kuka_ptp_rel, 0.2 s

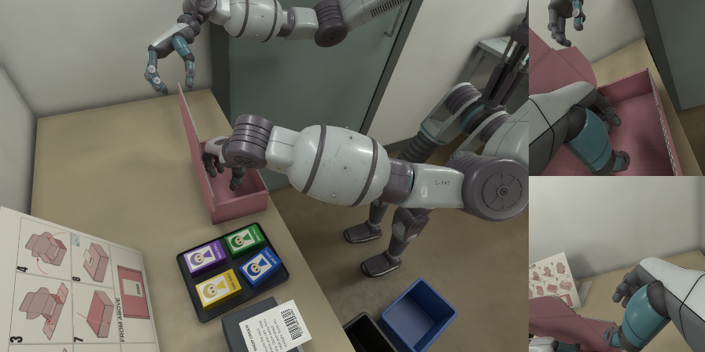R joints 55 23 -17 66 72 -63 21, 888 -179 1026, -6 81 -59, 100 1 -9, 47, tips 21 24 153, 30 92 155, 6 92 154. L joints 57 19 -42 68 64 -66 -40, 803 41 869, 1 -1 -100, -43 90 -2, 48, tips 21 -24 153, 30 -92 155, 6 -92 155. Torso joints 551. Base. Camera 892 565 1474, -24 -62 -75, -96 28 7

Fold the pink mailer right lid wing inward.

R: PTP_REL {A1 4.14, A2 -2.59, A3 0.10, A4 -8.26, A5 2.74, A6 0.25, A7 -8.49}
R: GRIP(48.4)
L: PTP_REL {A1 -0.38, A2 -0.94, A3 -0.12, A4 -3.04, A5 0.87, A6 1.04, A7 -3.61}
L: GRIP(52.7)
L: SET_index({index_x 0.0, index_y -1.6, index_z 0.0})
L: SET_middle({middle_x 0.0, middle_y -1.6, middle_z 0.0})
